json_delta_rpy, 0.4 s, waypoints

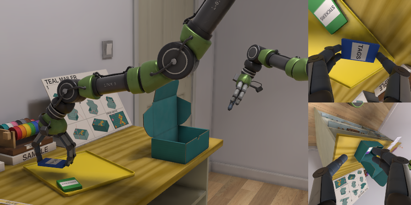R 528 -152 156, -16 66 -73, -75 40 53, 59, tips 0 -39 146, 12 38 147, -12 38 147. L 536 615 56, 0 1 -100, 68 73 0, 81, tips 0 48 146, 12 -49 147, -12 -51 147. Base. Camera -614 987 478, 82 -54 -20, -55 -84 1

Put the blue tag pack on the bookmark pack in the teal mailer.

{"right": {"position": {"x": 0.2, "y": -0.1, "z": -0.2}, "thumb": {"thumb_x": 0.0, "thumb_y": -0.3, "thumb_z": 0.0}, "index": {"index_x": 0.0, "index_y": 0.4, "index_z": 0.0}, "middle": {"middle_x": 0.0, "middle_y": 0.4, "middle_z": 0.0}}, "left": {"position": {"x": -56.9, "y": -114.6, "z": 29.0}, "rotation": {"roll": -2.5, "pitch": -1.7, "yaw": 26.6}, "grip": 0.53, "thumb": {"thumb_x": 0.0, "thumb_y": -9.1, "thumb_z": 0.2}, "index": {"index_x": 0.0, "index_y": 7.9, "index_z": 0.1}, "middle": {"middle_x": 0.0, "middle_y": 9.0, "middle_z": 0.2}}}
